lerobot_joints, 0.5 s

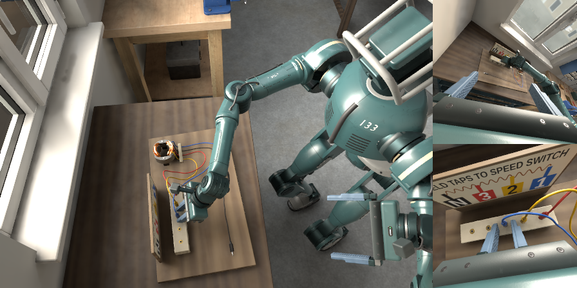R joints 91 5 -95 57 -121 76 -104, 672 -53 69, 54 -19 -82, -32 -95 1, 26. L joints 61 50 5 122 93 -101 -138, 402 249 361, 64 -59 -48, -42 -80 43, 110. Torso joints 303. Base. Camera 702 342 1062, -21 -49 -85, -88 47 -5
{"right_j1.pos": 90.5, "right_j2.pos": 5.2, "right_j3.pos": -94.9, "right_j4.pos": 57.5, "right_j5.pos": -120.7, "right_j6.pos": 76.5, "right_j7.pos": -104.0, "right_grip.pos": 24, "left_j1.pos": 60.7, "left_j2.pos": 50.2, "left_j3.pos": 4.5, "left_j4.pos": 122.0, "left_j5.pos": 93.1, "left_j6.pos": -100.7, "left_j7.pos": -138.0, "left_grip.pos": 100, "t1.pos": 303.1, "forward.pos": 0.0, "left.pos": 0.0, "turn_left.pos": 0.0}

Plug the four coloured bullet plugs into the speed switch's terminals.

{"right_j1.pos": 89.2, "right_j2.pos": 12.2, "right_j3.pos": -90.9, "right_j4.pos": 75.6, "right_j5.pos": -128.2, "right_j6.pos": 76.3, "right_j7.pos": -80.6, "right_grip.pos": 24, "left_j1.pos": 60.3, "left_j2.pos": 50.0, "left_j3.pos": 4.9, "left_j4.pos": 122.2, "left_j5.pos": 92.9, "left_j6.pos": -100.8, "left_j7.pos": -138.0, "left_grip.pos": 100, "t1.pos": 304.6, "forward.pos": 0.0, "left.pos": 0.0, "turn_left.pos": 0.0}
